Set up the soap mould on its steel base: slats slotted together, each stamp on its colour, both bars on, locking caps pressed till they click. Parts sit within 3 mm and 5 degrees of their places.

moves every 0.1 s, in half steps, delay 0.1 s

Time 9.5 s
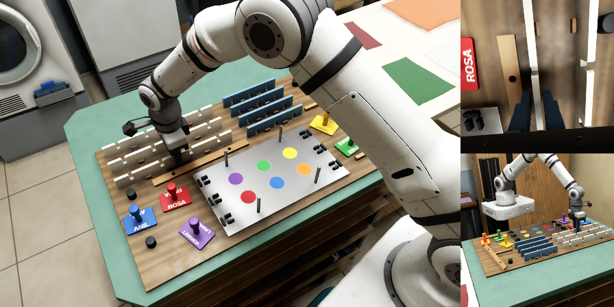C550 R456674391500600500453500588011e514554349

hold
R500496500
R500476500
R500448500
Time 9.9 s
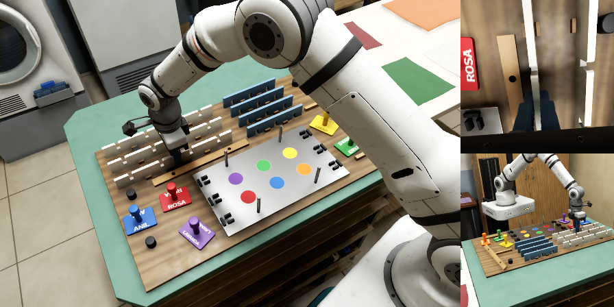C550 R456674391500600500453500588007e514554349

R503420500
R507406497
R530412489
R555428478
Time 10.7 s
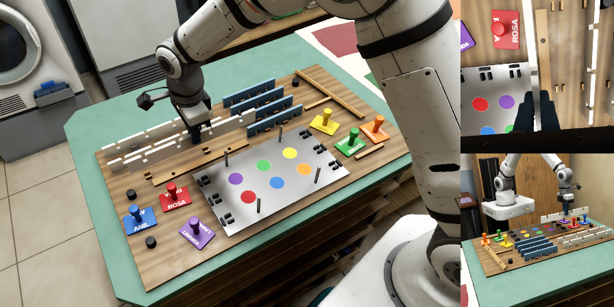C550 R475649384499600500453499588007e531533339

R598500462
R598500462
R597500463
R597500463
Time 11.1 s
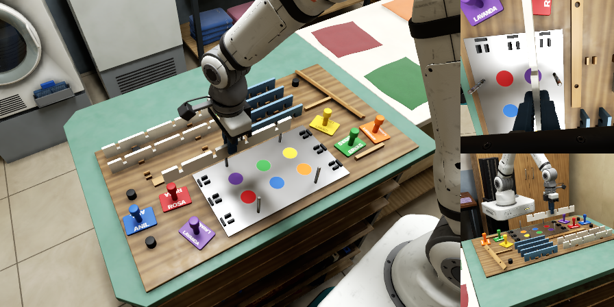C550 R496649376499600500453499588007e543524333

R598500462
R598506462
R590524466
R576544473
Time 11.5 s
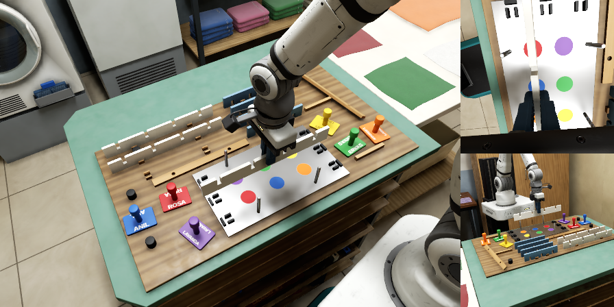C550 R517650368499600500453499588007e555518327

R546562483
R517566493
R503550500
R500528500
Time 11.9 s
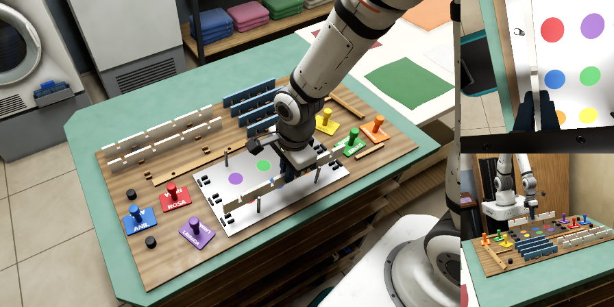C550 R525663365500600500453500588007e554520332

R501512498
R500506500
hold
R500500500
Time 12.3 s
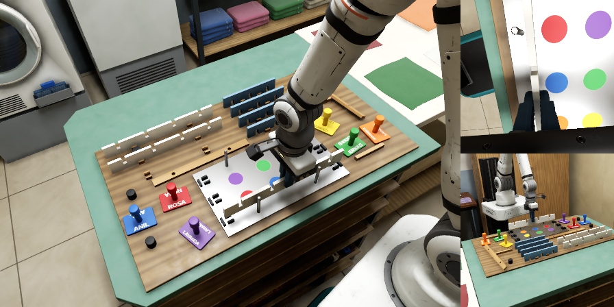C550 R525666365500600500453500588007e551522335

hold
hold
R497506500
R497514500
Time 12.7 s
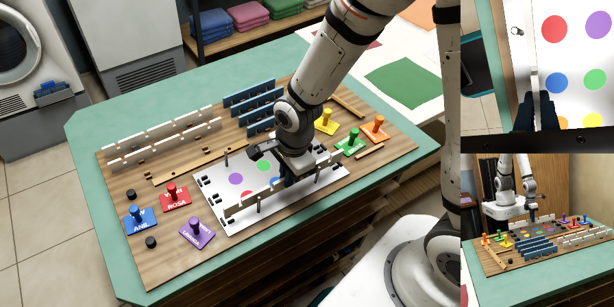C550 R525666365500600500453500588007e551522335

R497520500
R500520500
R500518500
R501514498
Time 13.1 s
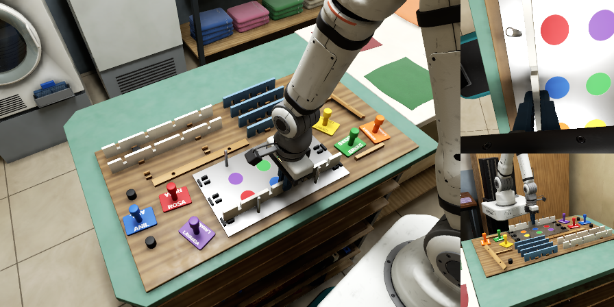C550 R525670365500600500453500588007e548524338

R500508500
hold
hold
R500502500498500499515
hold
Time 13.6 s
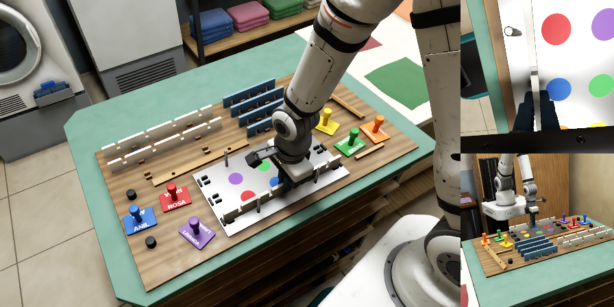C550 R525672365500600500453500588007e547525340

hold
hold
R500482500
R500452500
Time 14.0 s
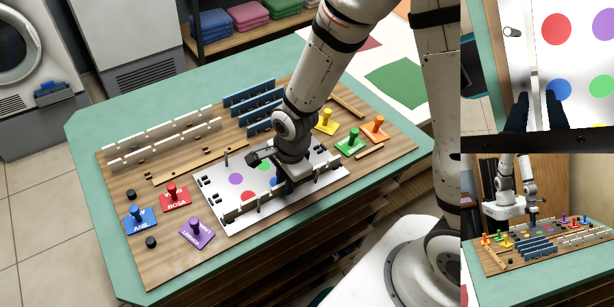C550 R525672365500600500453500588022e546526340

R492428504502500501506
R476418513
R453434525
R426460538
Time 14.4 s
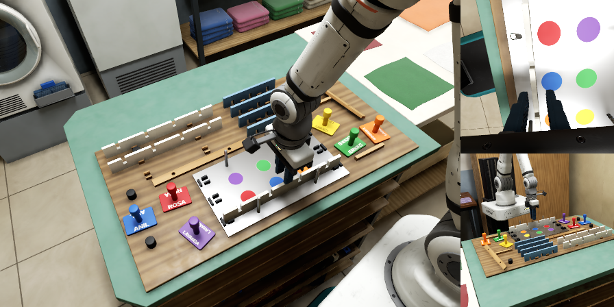C550 R522658366499600500453499588027e554519330

R412484545
R407496549
R408498550500500500500
R409498549
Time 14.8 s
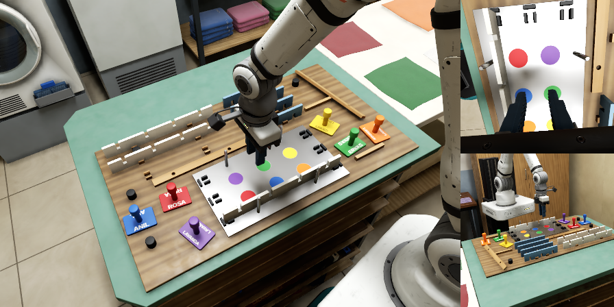C550 R505653375500600500453500588028e547522333

R408500547
R408500547
R409500549
R409500549
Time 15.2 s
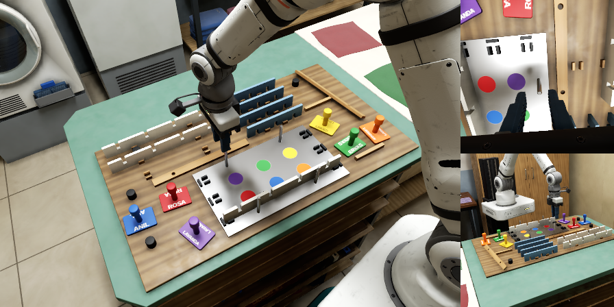C550 R485653386500600500453500588028e536530340

R409500549
R408500547
R408506547
R410516547
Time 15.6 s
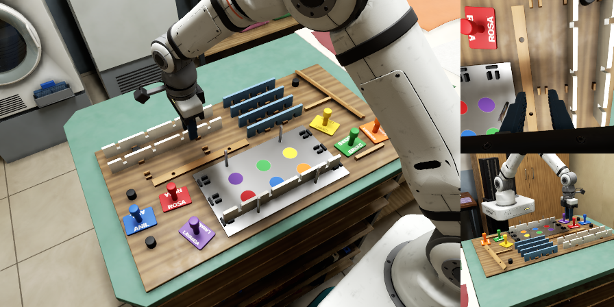C550 R465653396500600500453500588028e525542347

R429532538
R455544525
R479542512
R492530504
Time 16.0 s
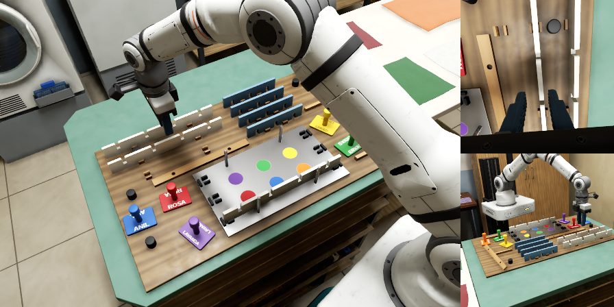C550 R450660404501600500453501588028e515556353

R497516500
R501506498
hold
hold
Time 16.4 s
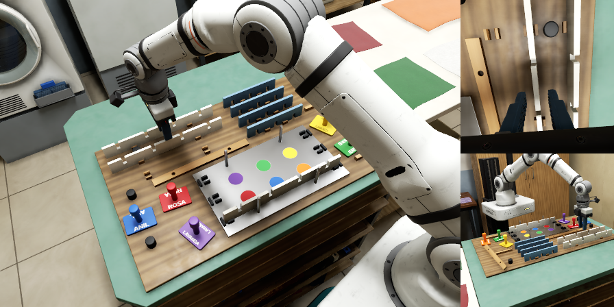C550 R449664405500600500453500588028e513559354

hold
R500522497
R500542497
R500546497
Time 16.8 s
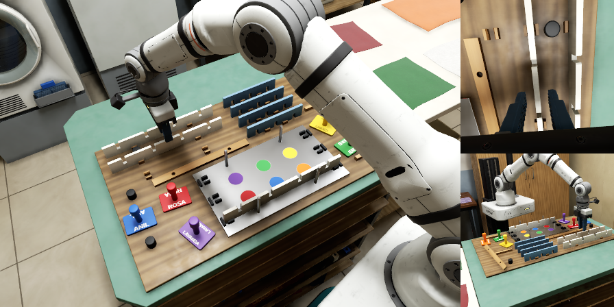C550 R449667405500600500453500588028e513560354

R500534500
R500522500
R500512500
R500506500
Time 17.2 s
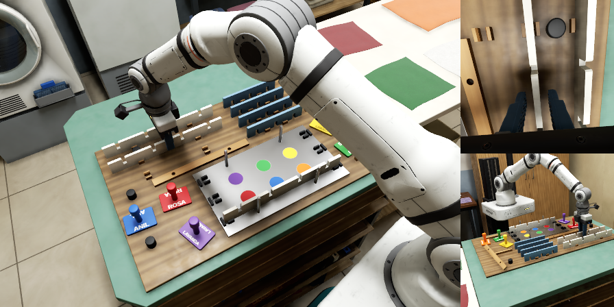C550 R449674405500600500453500588028e511564356

hold
R500500500500500500472
hold
hold
hold
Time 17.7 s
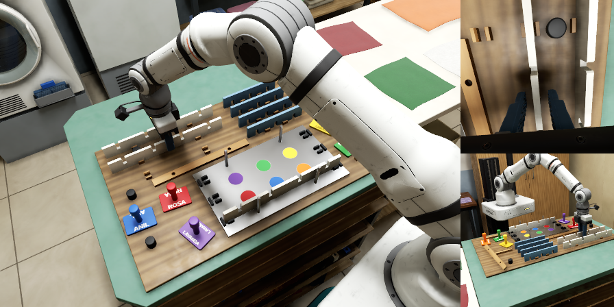C550 R449674405500600500453500588026e511565356

hold
hold
R500494500
R501474498
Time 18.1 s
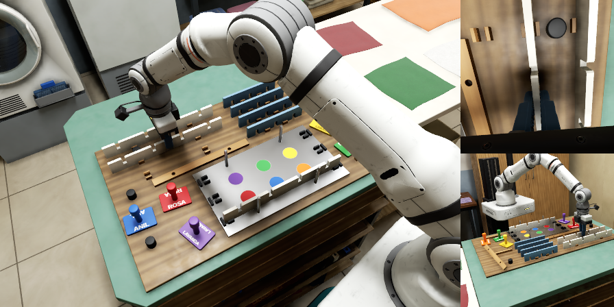C550 R449674405500600500453500588007e511565356

R501448498
R503422500
R506406499
R529410494
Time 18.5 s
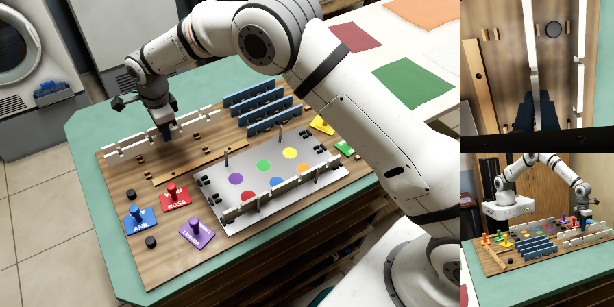C550 R449665405500600500453500588007e513559354

R557426489
R582456484
R596480482
R603496479
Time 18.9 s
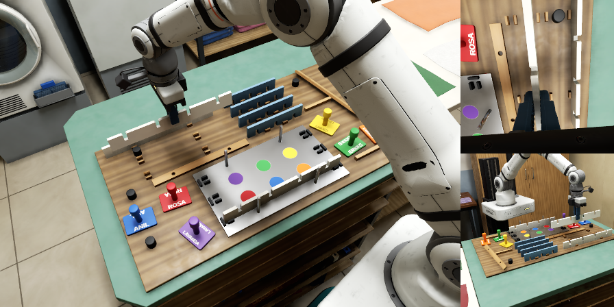C550 R460649403499600500452499588007e523545349

R604498481
R604498481
R603500479
R603502479
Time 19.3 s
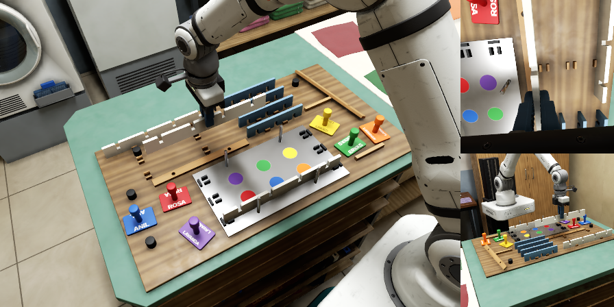C550 R482649398499600500453500588007e536534345

R602506481
R593524483
R579544485
R549560490
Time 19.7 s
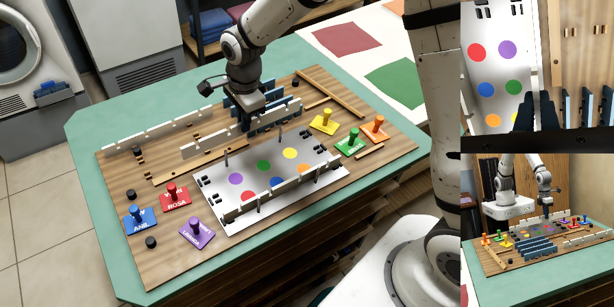C550 R503651394499600500453500588007e546527342

R518564495
R503550500
R500530500
R500512500
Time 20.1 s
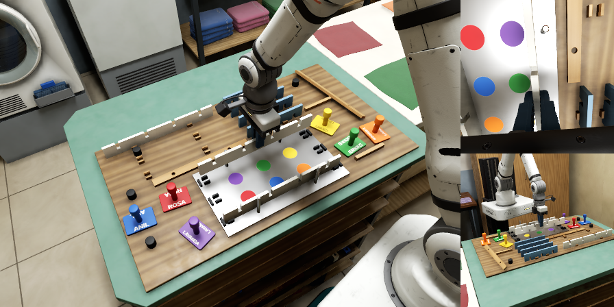C550 R510664393500600500453500588007e545530347

R500506500
hold
hold
hold
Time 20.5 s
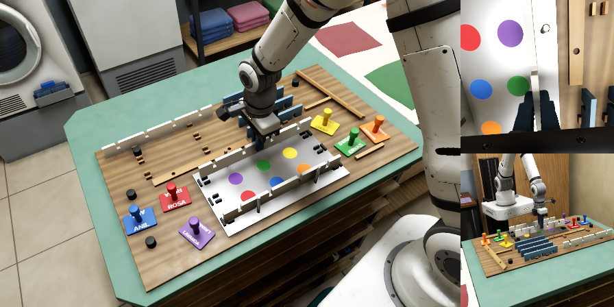C550 R510666393500600500453500588007e544531349

R498508499
R498518499
R498522499
R500520500
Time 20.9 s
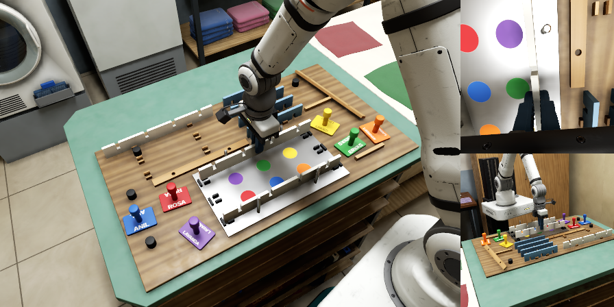C550 R510668393500600500453500588007e543532350

R501518498
R500514500
R500508500
hold
